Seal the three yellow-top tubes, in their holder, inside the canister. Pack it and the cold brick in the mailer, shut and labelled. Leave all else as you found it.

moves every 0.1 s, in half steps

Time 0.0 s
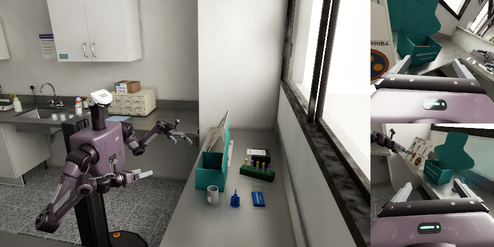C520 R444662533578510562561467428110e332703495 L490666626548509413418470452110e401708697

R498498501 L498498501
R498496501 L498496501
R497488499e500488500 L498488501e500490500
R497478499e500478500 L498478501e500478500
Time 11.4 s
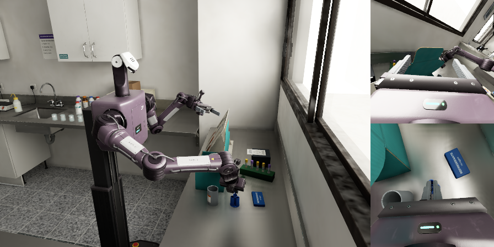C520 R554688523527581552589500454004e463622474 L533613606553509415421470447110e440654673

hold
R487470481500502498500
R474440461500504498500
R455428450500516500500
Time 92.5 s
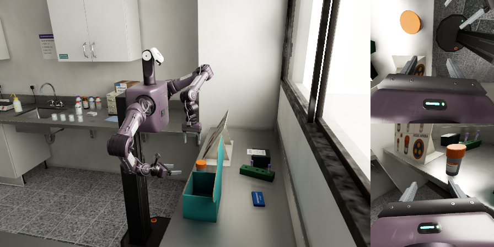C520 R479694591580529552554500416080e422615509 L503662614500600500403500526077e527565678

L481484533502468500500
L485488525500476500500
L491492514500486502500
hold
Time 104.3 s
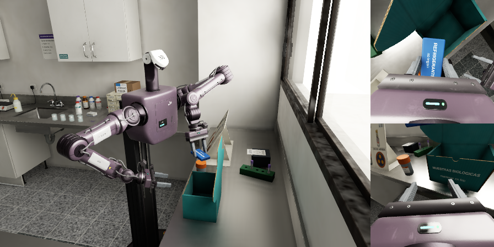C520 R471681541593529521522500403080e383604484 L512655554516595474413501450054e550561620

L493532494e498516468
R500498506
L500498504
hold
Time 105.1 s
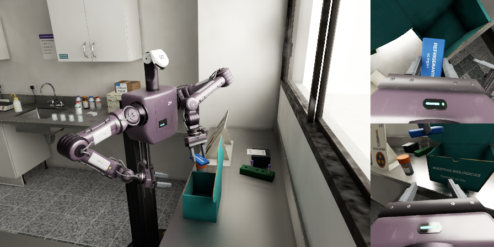C520 R471681541593529521522500403080e383604484 L511659553516595474414500448054e549563616

hold
hold
hold
B499498502
B495491506
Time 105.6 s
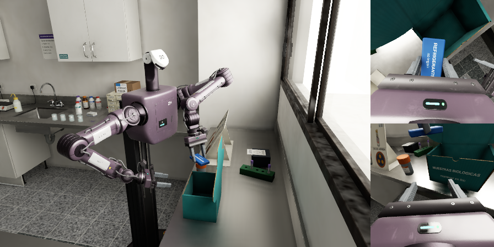C520 R471681541593529522523500403080e383604483 L511659553516595474415500448054e549563616

R498498501 B490481513
B484472520
B480464527
B476456532
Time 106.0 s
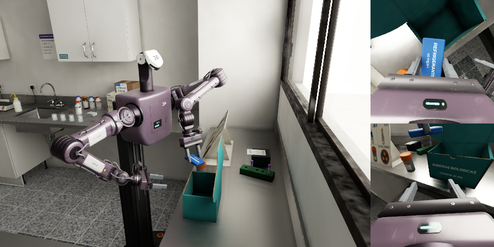C520 R464681537592529527528500404080e378603475 L503659552518595474418500443054e537563616

B473450535
B471447538
B471445540
B471445540
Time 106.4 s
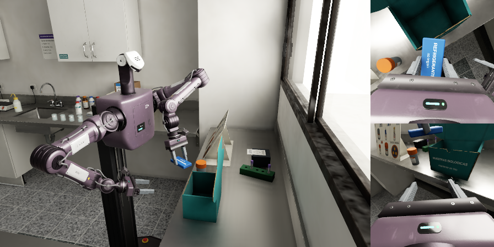C520 R450681528589529536537500407080e371603455 L487659547520595477424500435054e512563615

B471446539
B473450537
B476454534
B479461529
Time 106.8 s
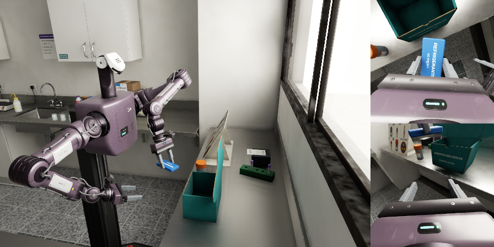C520 R435681516584529546548500412080e366603436 L471659539523595479432501427054e488563611

B482468523
B487477516
B493487510
hold
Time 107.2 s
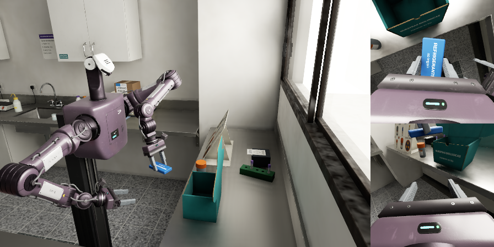C520 R428681509581529552554500416080e364604426 L461659534524595481437501423054e477563608

hold
hold
hold
hold
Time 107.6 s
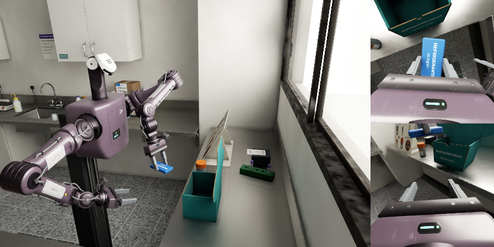C520 R429681510581529552554500416080e364604427 L463659536524595480437500422054e477563608

hold
hold
hold
hold
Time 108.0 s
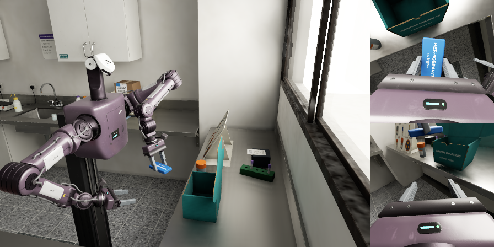C520 R428681509581529551554500416080e364603426 L462659534524595481437501423054e477563607

hold
L528500493500494500500
L557504479500486500500
R498500500 L577506472500480500500
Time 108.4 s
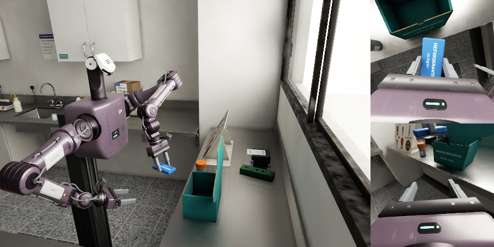C520 R428681510581529552554500416080e364603426 L468660532525595482441500419054e477564607

L589506472500478500500
L593506472498478500500
L591506472498478498500e503510474
L591504474500478498500
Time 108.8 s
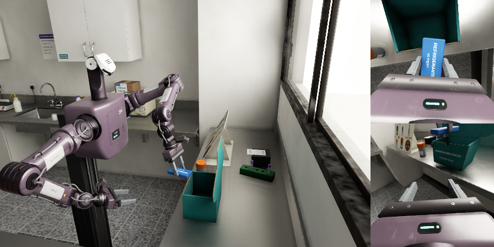C520 R429681509581529551554500416080e364603426 L489662526527595486455500411054e479568603

L589506472500478498500
L589512472498478498500
L587516472498480500500
L571520479498482500500
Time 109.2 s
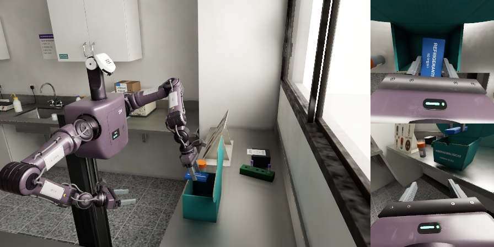C520 R429681509581529551554500416080e364603426 L509665519529595491470500404054e479572594

L551518486500486498500
L526510495
hold
hold
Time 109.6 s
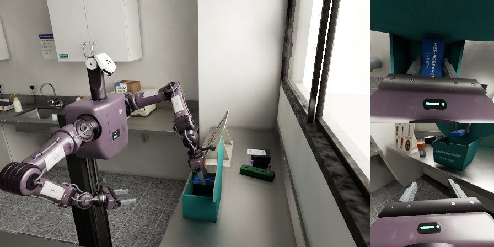C520 R429681509581529552554500416080e364603426 L516668516530595493476500403054e479576589

hold
L498498502
hold
L498514500
